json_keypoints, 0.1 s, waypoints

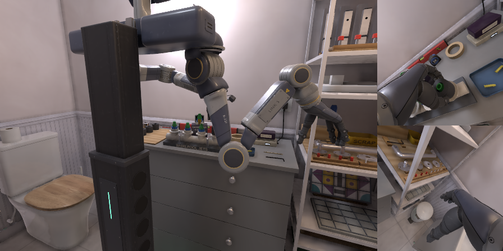R 209 -566 188, 0 1 -100, 50 -87 -1, 96, tips 15 -12 123, 21 106 124, 4 106 125, -13 107 122, -28 104 102. L 445 -124 128, 0 0 -100, -98 -20 0, 45, tips 15 -15 125, 24 -75 126, 6 -75 125, -10 -43 56, -22 -41 51. Base. Camera -524 -485 388, 85 47 -24, 48 -88 -1
{"right": {"points": [208.7, -566.9, 307.8, 179.6, -515.7, 188.3, 237.7, -616.1, 187.4], "thumb": [15.0, -12.0, 123.1], "index": [21.1, 105.6, 124.2], "middle": [3.9, 106.3, 125.3], "ring": [-12.5, 106.7, 121.6], "little": [-28.1, 104.4, 102.2]}, "left": {"points": [444.2, -123.6, 247.8, 412.9, -130.1, 127.6, 476.5, -117.3, 127.9], "thumb": [15.3, -15.5, 124.5], "index": [23.9, -75.5, 125.5], "middle": [5.9, -75.2, 125.1], "ring": [-10.1, -42.7, 56.1], "little": [-21.8, -41.3, 51.1]}, "base": [0.0, 0.0, 0.000]}

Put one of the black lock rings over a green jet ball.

{"right": {"points": [209.2, -565.9, 308.2, 180.0, -514.8, 188.6, 238.1, -615.2, 187.8]}, "left": {"points": [444.6, -123.5, 245.3, 419.5, -124.2, 125.3, 470.3, -123.0, 125.4], "thumb": [16.3, -30.7, 122.4], "index": [23.0, -67.4, 124.4], "middle": [6.0, -68.1, 123.3], "ring": [-9.6, -41.5, 57.2], "little": [-21.2, -40.5, 51.8]}, "base": [-0.2, 0.2, 0.000]}
